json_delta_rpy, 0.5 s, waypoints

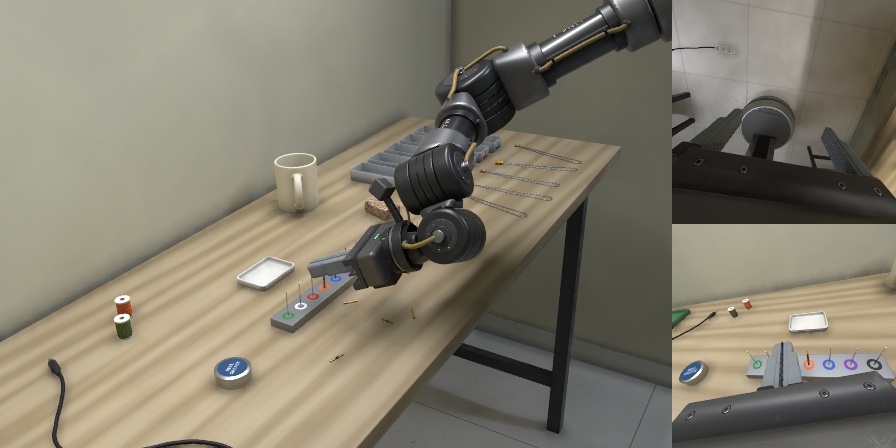R 550 -623 66, 27 -89 -38, -96 -29 0, 2. L 510 -53 223, 0 0 -100, 0 -100 0, 110. Camera 1218 -20 562, -69 -58 -43, -63 78 -5

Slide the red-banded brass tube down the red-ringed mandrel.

{"right": {"position": {"x": -0.3, "y": -0.7, "z": -3.8}, "grip": 0.00}, "left": {"position": {"x": 0.1, "y": 0.1, "z": 0.0}}}
